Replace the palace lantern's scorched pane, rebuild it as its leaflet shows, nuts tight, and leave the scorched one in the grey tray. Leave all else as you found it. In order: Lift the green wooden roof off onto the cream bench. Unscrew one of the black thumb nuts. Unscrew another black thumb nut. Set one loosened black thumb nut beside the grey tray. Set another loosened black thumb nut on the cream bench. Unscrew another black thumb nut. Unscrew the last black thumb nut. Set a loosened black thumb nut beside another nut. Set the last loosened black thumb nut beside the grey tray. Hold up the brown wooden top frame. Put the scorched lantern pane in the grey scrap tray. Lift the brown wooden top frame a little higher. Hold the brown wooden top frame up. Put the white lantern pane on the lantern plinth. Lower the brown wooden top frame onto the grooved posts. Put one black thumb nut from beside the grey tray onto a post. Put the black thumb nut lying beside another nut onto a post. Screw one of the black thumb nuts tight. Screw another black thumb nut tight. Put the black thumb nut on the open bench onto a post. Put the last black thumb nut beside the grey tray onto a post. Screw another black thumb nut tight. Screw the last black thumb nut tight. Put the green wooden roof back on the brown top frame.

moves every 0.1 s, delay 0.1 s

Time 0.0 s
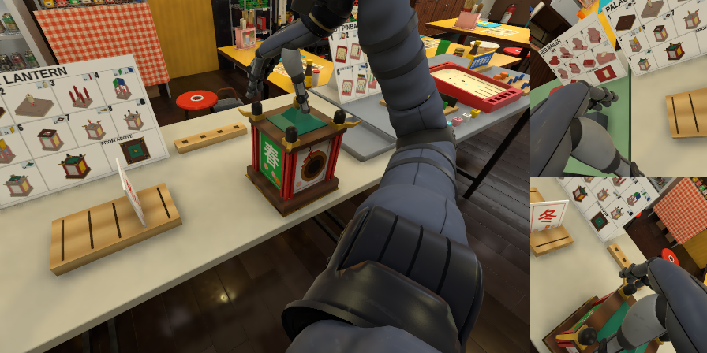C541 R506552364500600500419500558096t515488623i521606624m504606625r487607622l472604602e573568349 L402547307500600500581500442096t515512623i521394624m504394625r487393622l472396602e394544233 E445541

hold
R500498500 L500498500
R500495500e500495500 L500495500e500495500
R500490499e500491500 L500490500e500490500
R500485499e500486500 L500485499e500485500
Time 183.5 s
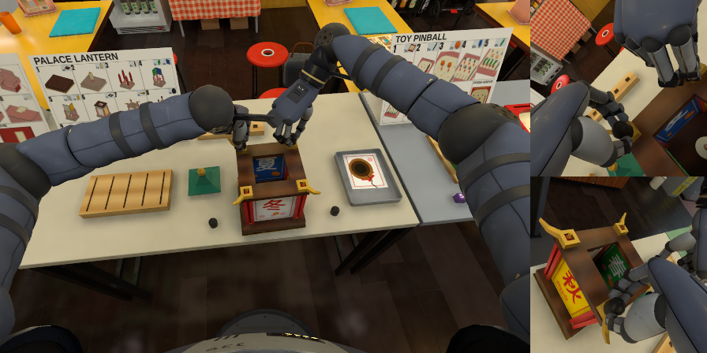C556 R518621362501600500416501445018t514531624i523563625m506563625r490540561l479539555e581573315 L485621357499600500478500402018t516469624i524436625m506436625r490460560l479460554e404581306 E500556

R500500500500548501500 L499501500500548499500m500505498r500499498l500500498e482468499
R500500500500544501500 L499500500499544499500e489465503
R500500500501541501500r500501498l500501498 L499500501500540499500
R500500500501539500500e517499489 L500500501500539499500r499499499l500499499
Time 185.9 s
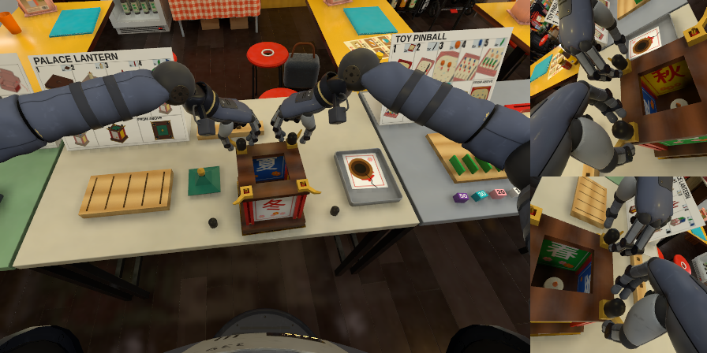C556 R517621361501600500403501522038t515521624i524573625m506573625r490540564l479538557e599574306 L485621357500600500414500449037t515479624i524427625m506426625r490460563l478461557e395567305 E500556

R500500500500454500500 L500499501501453500500r500500502e517541497
R500500501500450500500l500501501 L500499501500450500500
R500500500500447500500t500503500i500497500m500497500e448485522 L500500501500446500500m500501500l500500501
R500500500500446499500t500505499i500499500m500498499 L500500501500445501500t500496500i500501500m500503499
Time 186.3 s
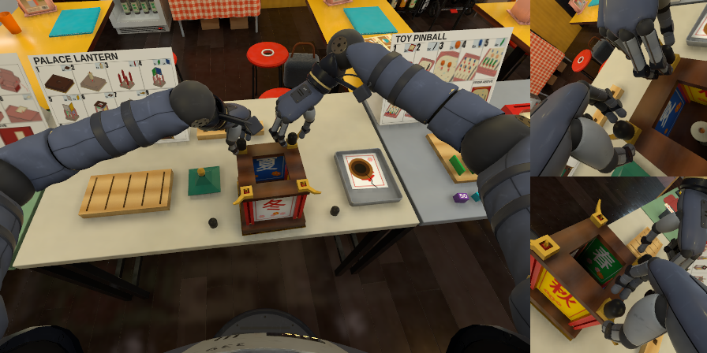C556 R517621361499600500417499444038t515521624i524573625m506573625r490540566l478539559e578572316 L485621357501600500478500402037t515479624i524427625m506427625r490460566l479461559e406584306 E500556

R501499500501452499500t500501500i500501500m500499500 L501500499500452501500i500504501m500505500
R500500500500473499500t500507500i500494500m500492500 L501500499500473501500t500489500i500511500m500512500
R501500500t500510500i500489500m500489500 Lt500490500i500511500m500511500
Rt500510500m500489500 Lt500500501i500502499m500501499
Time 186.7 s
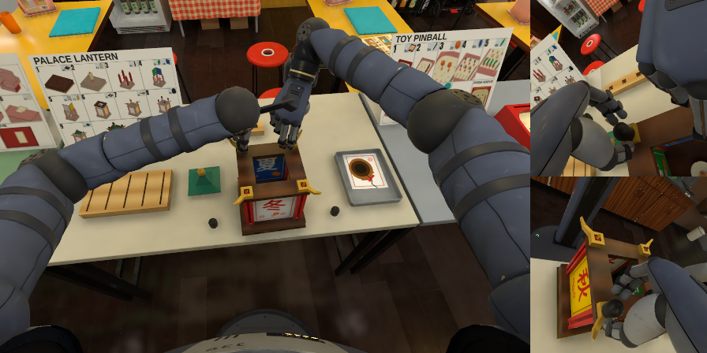C556 R517621361499600500458499409032t515524624i524572625m506570625r490540566l478539559e564568319 L485621357501600501533500405028t515475624i524432626m506432625r490460566l479461559e417588309 E500556

Rt500499500i500496500m500495500 L501501499499501501500t500498499i499500499m500499499r500500499l500500499
R500500500500501499500t500501499i500501500m500499499 Lt501492497i499501499m500501498r500500497l501500497
R500501500500508500500t501507498i499499499m500497498r500500499 L500500500500508501500t501487496i499507499m500507498
R500501500501528500500t501512497i499497499m500497498r500500497l501500497 L500500500500528500500r500500497
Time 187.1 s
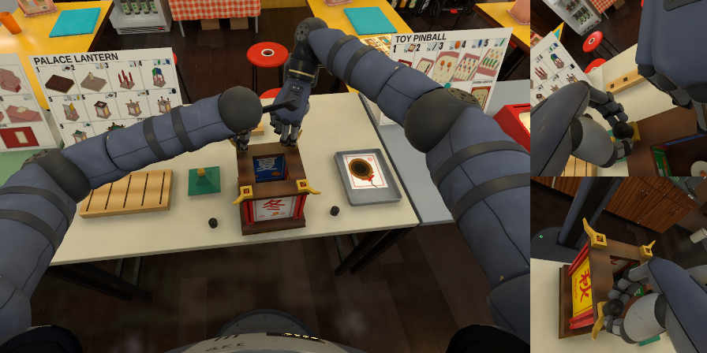C556 R517621361500600500456500410021t515527624i524564625m506563625r490540566l478539559e565569319 L485621357500600500531500405019t515470623i523435625m506435624r490460564l479461558e416587309 E500556

R501500500501546500500t500507498i500498499m500498499e552510488 L500500500500546500500t500491498r500500497l501500498
R501499499500553500500t501506499i500497500m500497499r500500497 L500499498500553500500l500500498
R501500499500554501500t501507499m500496499r500500497l500500498 L500500498500554500500r500500497l500500498
R500500500500551501500t502508498i499496499m500495498l500500498e547504478 L499500500500551499500t500489497r500500497l500500498e473475493
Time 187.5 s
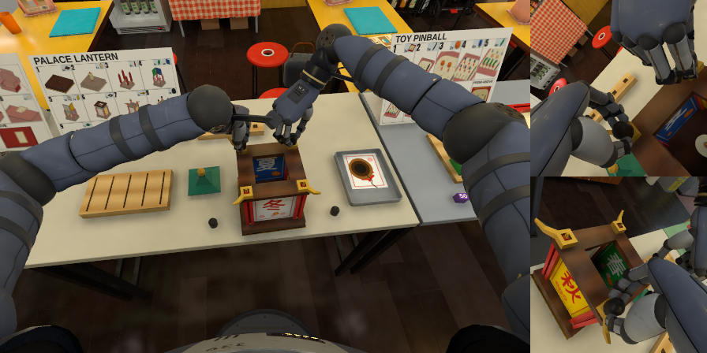C556 R518621361501600500409501458019t514530624i524563625m507563625r490540563l479539556e588573312 L485621357499600499464499407018t516470624i523437625m506437624r490460561l479461555e401582304 E500556

R500500500500548501500t503510497m499494498r500500497l500501498 L499500500500548499500e481461502
R500500500500545501500t503512497i499495499r500500497l501501498 L499500500500545499500m500504499r500499498l500499498e491465506
R500499499500542501500i499495499l500501498 L499499501500541499500e501480507
R499500499501540500500r500501498l500501498e514504489 L499499501499540499500
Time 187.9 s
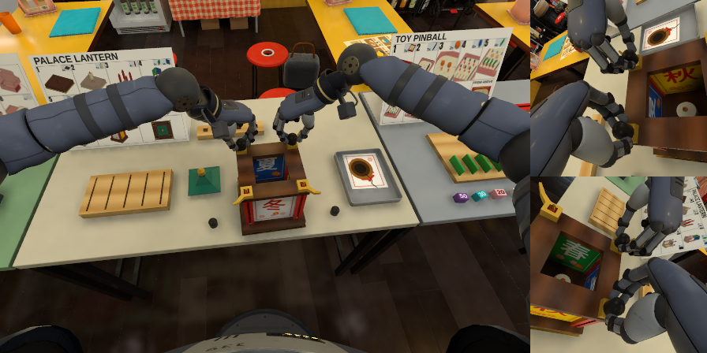C556 R518621361500600499404501528018t515530624i524563625m506562625r490540559l479540554e602571305 L485621357499600500412499453018t516470624i523437625m506437625r490460558l479460553e396569305 E500556

R499500500501541500500i499494498e505521489 L499500500499541499500r499499499l500499499
R499500500500543500500r500501498l500501498e497525493 L500500500500543500500
R500500500500545500500 L500500500500545500500
R500500500500548500500 L501500500500548500500t499490497r500499499l500499499
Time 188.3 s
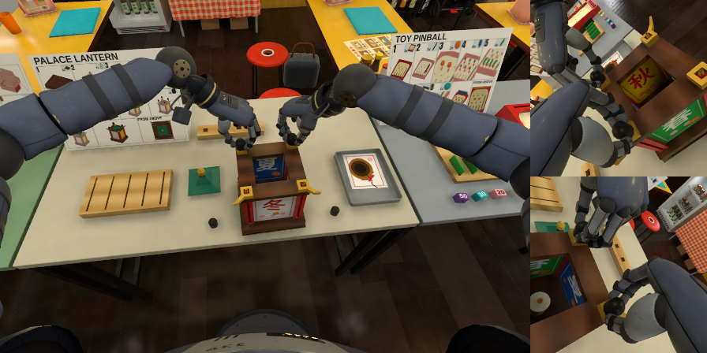C556 R517621361500600499439501579018t514530624i523563625m506562625r491541557l478541551e601579302 L485621357500600500401500515018t516470624i523437625m506437625r490459557l478459552e407571311 E500556

R500500500500550499500r499502499 L501500500500550500500
R500499500500552499500 L500500500500552501500
R500499500501542499500 L500499500500541501500
R500499500501521499500 L500499500500520501500e522492507
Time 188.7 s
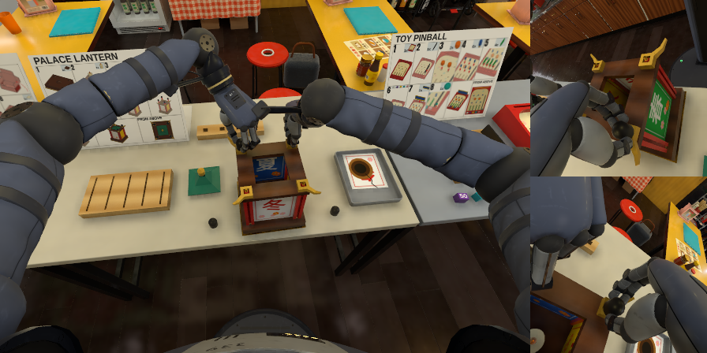C556 R517621361499600500509500600018t515530624i523563625m506562625r490543556l478542551e589585307 L485621357501600499438501578018t515470624i523437625m506437625r490458556l478458551e427570318 E500556

hold
hold
L500500500501500500500
hold
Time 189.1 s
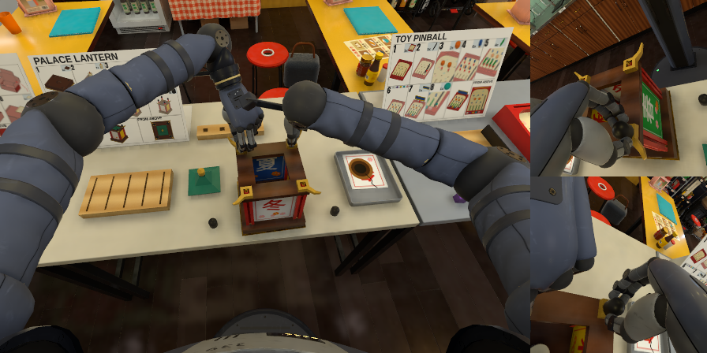C556 R518621361499600500520500598018t515530624i523563625m506562625r490543556l478542551e588586307 L485621357500600499446501584018t515470624i523437625m506437625r490458556l478458551e428568319 E500556

hold
hold
R500499499500501500500t501506498i500497499m500497499 L499499499500501501500t500495499i500503499m500502499
R500499499500498500500t499500500i500499500m500499500 L499500499500498500500t501500500i500501500m500501500
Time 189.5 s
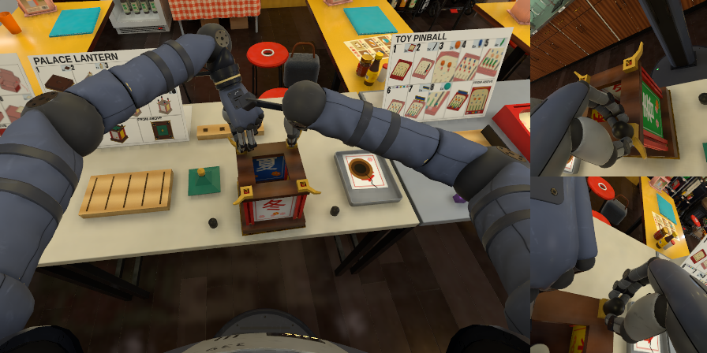C556 R518621361500600500520500598018t515530624i524563625m506562625r490543556l478542551e588585307 L485621357500600500447500585018t515470624i524437625m506437625r490458556l478458551e428568319 E500556

R500499500500478500500t500498500i500501500m500502500 L500500500500478500500t500501500i500498500m500498500
R500500500499457499500t500497500i500503500m500503500 L500500500500457500500t500502500i500497500m500497500
R500500499500448500500t500497500i500504500m500504500e534485487 L499500499501449500500t500503500i500495500m500496500e448505481
R499499499500447501500t500493500i500508500m500508500r500499502l500499501e528480491 L499499499501448499500t500508500i500492500m500492500r500501502l500501501
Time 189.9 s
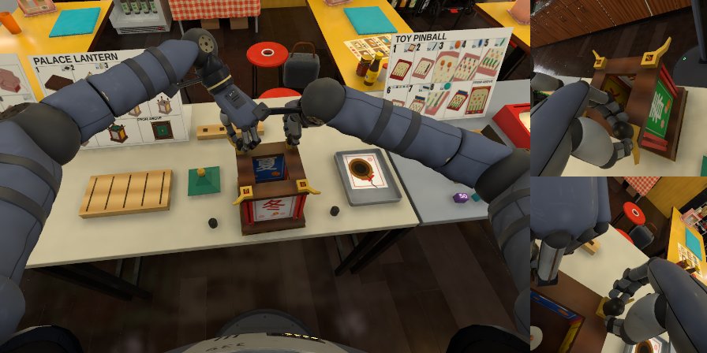C556 R517621361501600499477501597023t515527624i524565625m506565625r490543556l478542551e594584305 L485621357499600500416499555023t515472624i524435625m506435625r490458556l478458551e419571316 E500556

R500499500500452501500m500508500r500497503l501497503 L499498500500451499500t500506500r500503503l501503503
R501500500500456501500r500498506l501498505 L500499500500455499500r500501506l500501504
R502500500500458501500r500499504 L501500500500458499500t500502500l500501503
R501500501500460501500l500500502 L501500499500460499500r500500504l500499504
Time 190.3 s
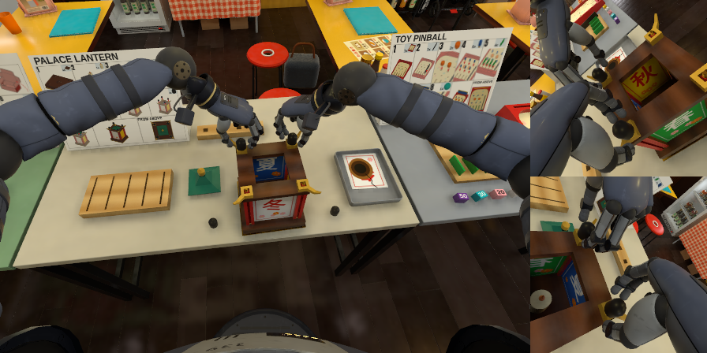C556 R518621361501600500419501558037t515521624i524572625m506573625r490540560l479539555e602577303 L485621357499600500401499485036t515478624i524427625m506427625r490460561l478460554e401570308 E500556

R500500501500461501500r500500502l500500503 L501499499500461499500r500500502l501501504e488502491
R500500500500459501500r500500502 L501500499500460499500r500500502l501501504e497521492
R500500500500456500500r500500502l500500503 L500501500500457500500r500500502e507538492
R499500500500454500500r500500502 L499500501501454500500r500500502e516538496
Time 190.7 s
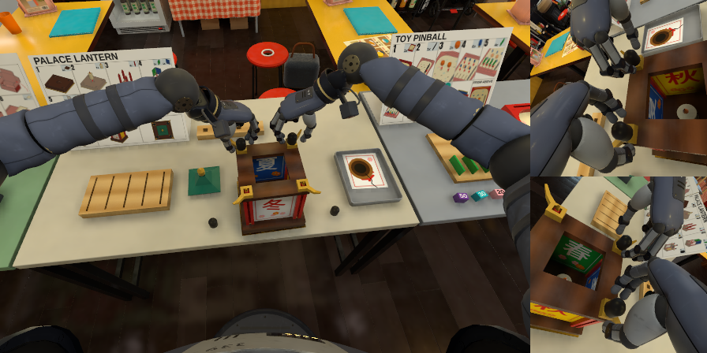C556 R518621361500600500400500491038t514521624i524573625m506573625r490540563l478539558e593576308 L485621357500600499434499425037t515479624i524427625m506427625r490460564l479461559e397577303 E500556

R499500501500450500500r500500502 L499499501500449500500r500500502
R500500500500447500500r500500502l501500501e448485524 L500500500500446500500t500497500i500503500m500503500
R500500500500446499500t501506499i500497499m500497499r500500501l501500500 L501500500500445501500t500496500i500502500m500502500r500499500
R500500500500451499500t500504500i500496500m501496500r500500501l501500501 L500500500500450501500t500497500i500504500m500503500r500499500
